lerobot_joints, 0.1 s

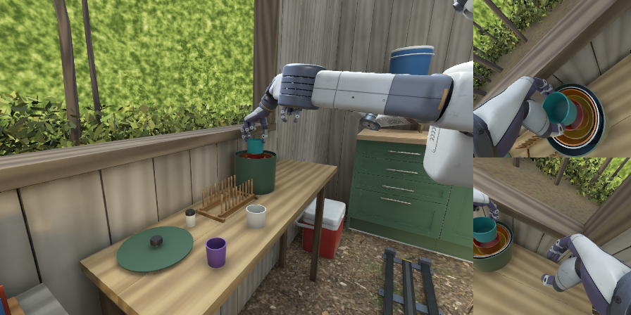R joints 72 48 -42 94 67 -85 38, 631 -263 286, 1 26 -97, 100 0 1, 38, tips 15 21 125, 24 73 126, 6 73 125, -10 41 66, -21 39 60. L joints 97 9 -92 69 65 -72 59, 688 -28 216, 0 1 -100, -100 8 0, 65, tips 15 -8 124, 24 -88 125, 6 -88 125, -10 -42 56, -22 -41 51. Torso joints 655. Base. Camera 226 785 362, 55 -80 -24, -82 -57 0
{"right_j1.pos": 71.6, "right_j2.pos": 48.5, "right_j3.pos": -42.2, "right_j4.pos": 93.7, "right_j5.pos": 66.6, "right_j6.pos": -85.4, "right_j7.pos": 38.4, "right_grip.pos": 39, "right_thumb_x.pos": 15.1, "right_thumb_y.pos": 20.7, "right_thumb_z.pos": 124.6, "right_index_x.pos": 23.5, "right_index_y.pos": 73.3, "right_index_z.pos": 125.8, "right_middle_x.pos": 6.5, "right_middle_y.pos": 73.2, "right_middle_z.pos": 125.4, "right_ring_x.pos": -9.7, "right_ring_y.pos": 40.6, "right_ring_z.pos": 65.9, "right_little_x.pos": -21.4, "right_little_y.pos": 39.2, "right_little_z.pos": 59.7, "left_j1.pos": 97.1, "left_j2.pos": 9.4, "left_j3.pos": -91.6, "left_j4.pos": 69.0, "left_j5.pos": 65.3, "left_j6.pos": -71.7, "left_j7.pos": 59.3, "left_grip.pos": 68, "left_thumb_x.pos": 14.7, "left_thumb_y.pos": -7.9, "left_thumb_z.pos": 124.1, "left_index_x.pos": 23.6, "left_index_y.pos": -87.9, "left_index_z.pos": 125.3, "left_middle_x.pos": 5.7, "left_middle_y.pos": -87.7, "left_middle_z.pos": 124.9, "left_ring_x.pos": -10.1, "left_ring_y.pos": -42.1, "left_ring_z.pos": 56.3, "left_little_x.pos": -21.8, "left_little_y.pos": -41.5, "left_little_z.pos": 51.4, "t1.pos": 655.4, "forward.pos": 0.0, "left.pos": 0.0, "turn_left.pos": 0.0}

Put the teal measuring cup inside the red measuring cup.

{"right_j1.pos": 71.6, "right_j2.pos": 48.5, "right_j3.pos": -42.2, "right_j4.pos": 93.7, "right_j5.pos": 66.6, "right_j6.pos": -85.4, "right_j7.pos": 38.4, "right_grip.pos": 39, "right_thumb_x.pos": 15.2, "right_thumb_y.pos": 20.5, "right_thumb_z.pos": 124.6, "right_index_x.pos": 23.5, "right_index_y.pos": 73.1, "right_index_z.pos": 125.8, "right_middle_x.pos": 6.4, "right_middle_y.pos": 73.5, "right_middle_z.pos": 126.0, "right_ring_x.pos": -9.8, "right_ring_y.pos": 40.6, "right_ring_z.pos": 66.0, "right_little_x.pos": -21.2, "right_little_y.pos": 39.2, "right_little_z.pos": 59.8, "left_j1.pos": 94.8, "left_j2.pos": 9.8, "left_j3.pos": -92.4, "left_j4.pos": 69.9, "left_j5.pos": 63.2, "left_j6.pos": -70.3, "left_j7.pos": 60.8, "left_grip.pos": 52, "left_thumb_x.pos": 15.6, "left_thumb_y.pos": -22.7, "left_thumb_z.pos": 123.1, "left_index_x.pos": 22.8, "left_index_y.pos": -79.2, "left_index_z.pos": 125.3, "left_middle_x.pos": 5.8, "left_middle_y.pos": -80.1, "left_middle_z.pos": 124.0, "left_ring_x.pos": -10.5, "left_ring_y.pos": -41.6, "left_ring_z.pos": 56.8, "left_little_x.pos": -21.2, "left_little_y.pos": -40.6, "left_little_z.pos": 52.1, "t1.pos": 655.3, "forward.pos": 0.0, "left.pos": 0.0, "turn_left.pos": 0.0}
